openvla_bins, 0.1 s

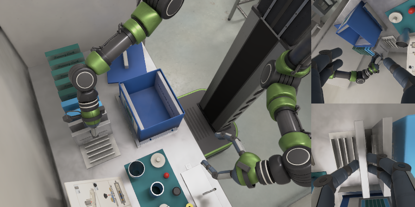R -236 89 887, -21 49 85, -42 -83 38, 10, tips 0 -14 144, 12 13 146, -12 13 146. L 174 142 732, -62 -30 72, -50 86 -7, 74, tips 0 46 146, 12 -45 147, -12 -45 147. Base. Camera 1823, 9 -45 -89

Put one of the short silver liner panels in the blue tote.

130 123 118 128 128 128 0 128 128 128 128 128 128 128 128 128 128 128 128 128 128 128 151 128 128 128 128 128 128 128 128 128 128 128 128
